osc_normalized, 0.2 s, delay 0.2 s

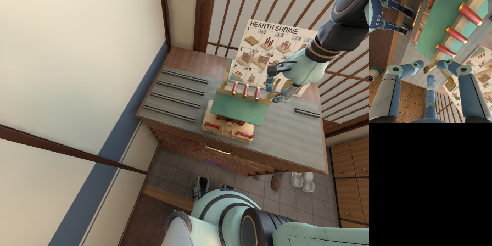R 382 17 282, 3 -1 -100, 100 -4 3, 32, tips 0 -24 147, 21 12 147, -21 12 147. Base. Camera 30 228 641, 40 12 -91, 30 -95 0

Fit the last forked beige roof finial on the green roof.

[-0.135, -0.200, 0.080, 0.000, 0.000, 0.000, 0.55, 0.000, 0.000, 0.000, 0.000, 0.000, 0.000, 0.000, 0.000, 0.000, 0.000, 0.000, 0.000]
